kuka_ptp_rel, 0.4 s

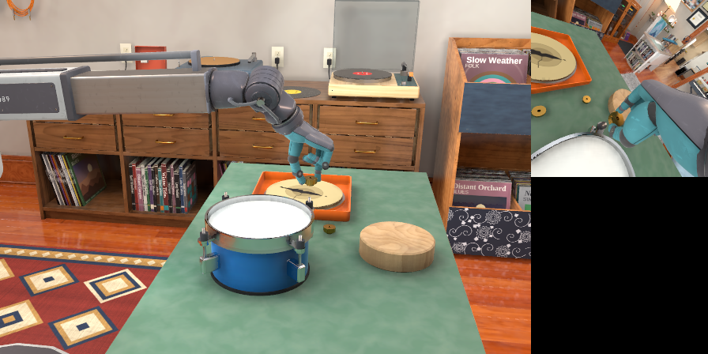R joints 26 94 257 22 -64 -39, 820 -290 177, 0 0 -100, 99 14 0, 5, tips 16 30 121, 16 66 123, 7 33 70, -8 28 65, -17 31 57. Torso joints 609. Base. Camera 449 -1343 592, 24 91 -35, 97 -25 0

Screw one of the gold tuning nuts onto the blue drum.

PTP_REL {A1 -0.02, A2 -0.34, A3 0.4, A4 0.05, A5 0.33, A6 -0.12}
GRIP(0.0)
